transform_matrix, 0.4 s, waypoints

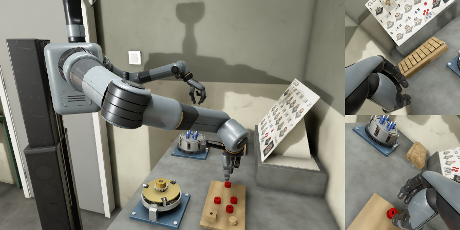R 555 -292 68, 0 1 -100, 52 86 0, 32, tips 16 22 124, 26 71 124, 6 71 125, -13 40 67. L 626 254 204, 0 1 -100, -86 51 0, 13, tips 17 -32 124, 25 -62 124, 6 -61 124, -13 -40 66. Base. Camera 194 -963 524, 22 93 -30, 97 -23 -1
right matrix: -0.856 0.516 0.000 0.555 0.516 0.856 0.006 -0.292 0.003 0.005 -1.000 0.068; gripper: 0.032; thumb: 0.016 0.022 0.124; index: 0.026 0.071 0.124; middle: 0.006 0.071 0.125; ring: -0.013 0.040 0.067
left matrix: -0.509 -0.861 0.001 0.626 -0.861 0.509 0.009 0.254 -0.008 0.004 -1.000 0.204; gripper: 0.013; thumb: 0.017 -0.032 0.124; index: 0.025 -0.062 0.124; middle: 0.006 -0.061 0.124; ring: -0.013 -0.040 0.066
base: 0.000 0.000 0.000

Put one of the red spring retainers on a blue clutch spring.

right matrix: -0.857 0.515 0.001 0.556 0.515 0.857 0.004 -0.293 0.001 0.004 -1.000 0.062; index: 0.025 0.071 0.124; middle: 0.006 0.071 0.124
left matrix: -0.509 -0.861 0.001 0.625 -0.861 0.509 0.009 0.255 -0.008 0.004 -1.000 0.204; gripper: 0.014
